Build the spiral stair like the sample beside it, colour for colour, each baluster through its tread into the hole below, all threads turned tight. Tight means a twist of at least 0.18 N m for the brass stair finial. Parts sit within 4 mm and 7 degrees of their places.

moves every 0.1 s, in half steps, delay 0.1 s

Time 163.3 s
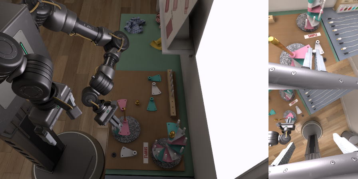C555 R447643320500600500471500404110e403545279 L482741362558574467451500413008e476686447

L500508500503500499500
L500508500
L499512502
L500510500
L501512498
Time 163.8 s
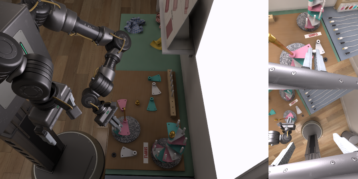C555 R447643320500600500471500404110e403545279 L482743363559574468451501413008e480682444

L500512500
L500510500
L501510498
L501510498
L500512500
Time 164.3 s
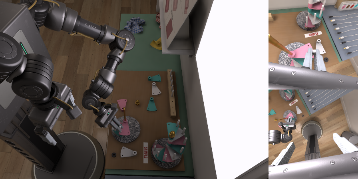C555 R447643320500600500471500404110e403545279 L482746362559574468451501413008e484676439

L498512499
L501510498
L498510499
L497508501
hold
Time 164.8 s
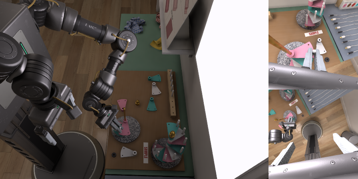C555 R447643320500600500471500404110e403545279 L482749363559574468451501413008e487673435

L500502500
hold
hold
hold
L500500500500500500516
